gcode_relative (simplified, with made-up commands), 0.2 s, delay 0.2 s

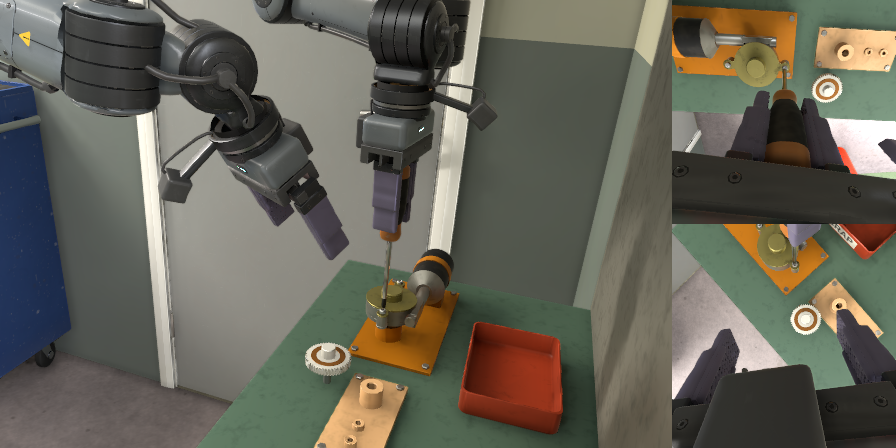R 272 -93 203, 27 44 -85, 85 -52 0, 94. L 348 -13 201, 0 1 -100, -12 -99 -1, 28. Base. Camera 505 -635 461, -32 86 -40, 93 36 5

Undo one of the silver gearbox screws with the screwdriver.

T1 G91 G1 X0.0 Y0.0 Z0.0 A0.0 B0.0 C0.0 S94.0
T2 G91 G1 X0.0 Y-0.3 Z-0.4 A0.0 B0.0 C0.0 S0.0
